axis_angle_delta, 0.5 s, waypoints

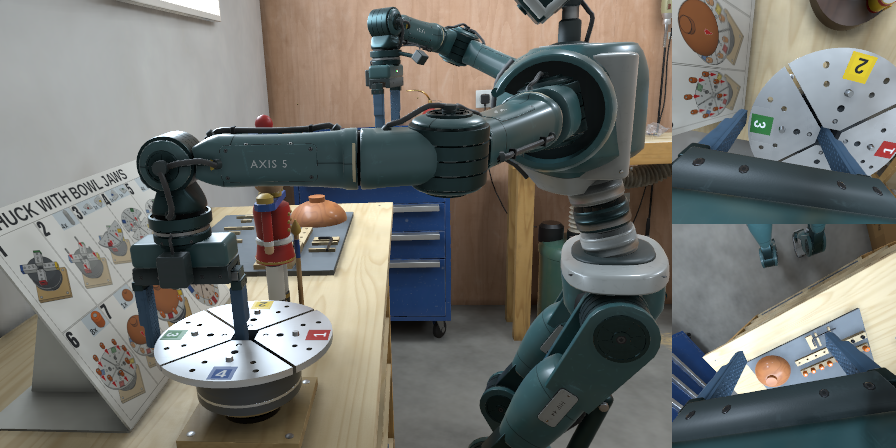R 402 -108 283, 0 0 -100, 0 100 0, 110. L 421 638 107, 0 -1 -100, -97 -26 1, 98. Base. Camera 22 1150 403, 37 -89 -26, -93 -37 -6

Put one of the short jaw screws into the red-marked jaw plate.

left position: -0.9 -0.6 3.0; rotation: 0.03 0.12 -0.99 0.5; gripper: 5.8
base: 0.0 0.0 0.0
